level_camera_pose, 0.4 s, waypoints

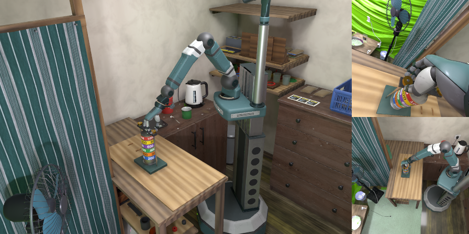R -169 838 1445, 5 99 -14, -93 0 -36, 19, tips 8 30 124, 25 62 125, 5 64 126. Base. Camera 1116, -2 46 89, 100 5 0
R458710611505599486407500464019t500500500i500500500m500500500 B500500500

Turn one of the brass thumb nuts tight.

R458710612505596473402499480005t518531488i497488495m501483493
